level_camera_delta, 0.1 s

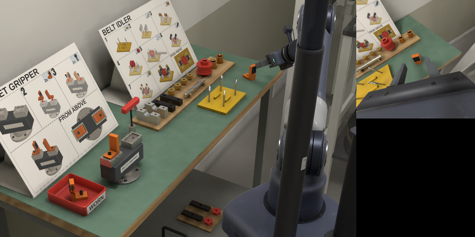R 316 942 1892, -53 57 63, 77 1 64, 50. Base. Camera 1934, 0 53 85, 100 -1 0

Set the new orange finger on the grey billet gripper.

R497507504500500500500
